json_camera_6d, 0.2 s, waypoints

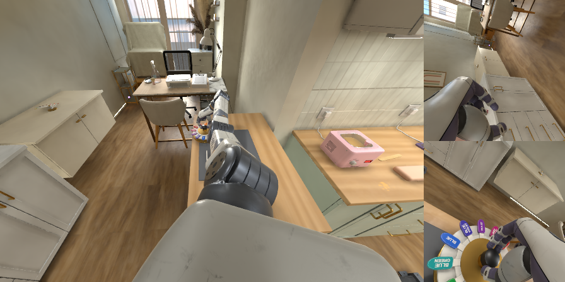R -49 -96 932, 0 74 67, -100 -4 4, 27, tips 16 24 125, 24 66 126, 6 67 126, -10 40 66, -21 39 59. L -511 423 3, -57 60 56, 6 71 -70, 12, tips 15 -28 125, 16 -66 126, 7 -43 74, -10 -40 66, -22 -39 59. Base. Head -73 42. Camera 640, 0 -74 -67
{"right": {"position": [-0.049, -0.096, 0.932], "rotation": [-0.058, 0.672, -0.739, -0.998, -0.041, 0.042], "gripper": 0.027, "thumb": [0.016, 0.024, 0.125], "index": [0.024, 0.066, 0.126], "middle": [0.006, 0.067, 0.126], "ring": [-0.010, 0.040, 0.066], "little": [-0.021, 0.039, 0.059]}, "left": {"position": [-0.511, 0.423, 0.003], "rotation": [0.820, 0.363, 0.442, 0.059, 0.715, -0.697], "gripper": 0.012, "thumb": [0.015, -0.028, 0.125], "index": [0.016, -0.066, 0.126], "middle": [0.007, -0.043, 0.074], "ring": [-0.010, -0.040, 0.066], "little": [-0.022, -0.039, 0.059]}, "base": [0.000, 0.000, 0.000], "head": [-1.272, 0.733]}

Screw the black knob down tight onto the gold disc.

{"right": {"position": [-0.049, -0.097, 0.932], "rotation": [-0.174, 0.656, -0.735, -0.985, -0.116, 0.129], "gripper": 0.011, "thumb": [0.015, 0.033, 0.123], "index": [0.023, 0.063, 0.125], "middle": [0.006, 0.063, 0.124], "ring": [-0.010, 0.040, 0.063], "little": [-0.021, 0.039, 0.056]}, "left": {"position": [-0.511, 0.423, 0.003], "rotation": [0.820, 0.363, 0.442, 0.059, 0.715, -0.697], "gripper": 0.012, "thumb": [0.015, -0.027, 0.125], "index": [0.015, -0.066, 0.126], "middle": [0.007, -0.043, 0.074], "ring": [-0.010, -0.040, 0.065], "little": [-0.021, -0.039, 0.059]}, "base": [0.000, 0.000, 0.000], "head": [-1.269, 0.733]}
